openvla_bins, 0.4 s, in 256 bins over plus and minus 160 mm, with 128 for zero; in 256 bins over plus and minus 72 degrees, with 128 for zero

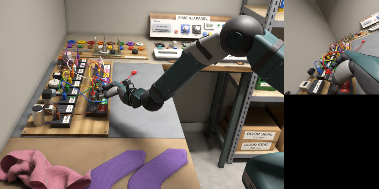R -172 1 1026, -96 25 11, -4 -51 86, 6, tips 15 33 124, 15 61 126, 7 45 64. Base. Camera 608, 6 -87 -49

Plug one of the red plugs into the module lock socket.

127 141 135 128 128 128 0 128 128 128 128 126 128 128 128 128 128 128 128
